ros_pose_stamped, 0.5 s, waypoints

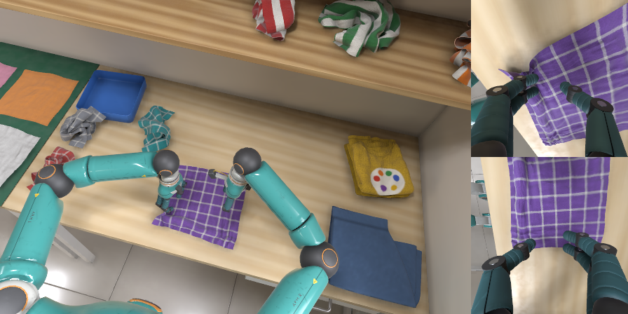R 534 -115 901, -2 18 -98, 100 5 -2, 43, tips 0 -31 146, 12 29 147, -12 29 147. L 510 60 832, -2 1 -100, 93 -37 -2, 33, tips 0 25 146, 12 -25 147, -12 -25 147. Base. Camera 101 -195 1842, 53 8 -84, 24 -97 6
right_pose: {position: {x: 0.5342, y: -0.1154, z: 0.9012}, orientation: {x: -0.686, y: -0.722, z: -0.056, w: 0.070}}
right_gripper: {position: 0.0428}
right_thumb: {thumb_x: 0.0000, thumb_y: -0.0307, thumb_z: 0.1460}
right_index: {index_x: 0.0115, index_y: 0.0292, index_z: 0.1468}
right_middle: {middle_x: -0.0115, middle_y: 0.0292, middle_z: 0.1472}
left_pose: {position: {x: 0.5096, y: 0.0603, z: 0.8323}, orientation: {x: -0.828, y: -0.560, z: 0.006, w: 0.010}}
left_gripper: {position: 0.0333}
left_thumb: {thumb_x: 0.0000, thumb_y: 0.0254, thumb_z: 0.1457}
left_index: {index_x: 0.0115, index_y: -0.0250, index_z: 0.1472}
left_middle: {middle_x: -0.0115, middle_y: -0.0251, middle_z: 0.1469}
base: {forward: 0.0000, left: 0.0000, turn_left: 0.000}

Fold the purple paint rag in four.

right_pose: {position: {x: 0.5341, y: -0.1156, z: 0.9016}, orientation: {x: -0.686, y: -0.722, z: -0.056, w: 0.071}}
right_gripper: {position: 0.0432}
right_thumb: {thumb_x: 0.0000, thumb_y: -0.0305, thumb_z: 0.1460}
right_index: {index_x: 0.0115, index_y: 0.0285, index_z: 0.1468}
right_middle: {middle_x: -0.0115, middle_y: 0.0287, middle_z: 0.1472}
left_pose: {position: {x: 0.5098, y: 0.0605, z: 0.8030}, orientation: {x: -0.828, y: -0.561, z: 0.006, w: 0.009}}
left_gripper: {position: 0.0334}
left_thumb: {thumb_x: 0.0000, thumb_y: 0.0256, thumb_z: 0.1458}
left_index: {index_x: 0.0115, index_y: -0.0245, index_z: 0.1474}
left_middle: {middle_x: -0.0115, middle_y: -0.0241, middle_z: 0.1469}
base: {forward: 0.0000, left: 0.0002, turn_left: 0.000}
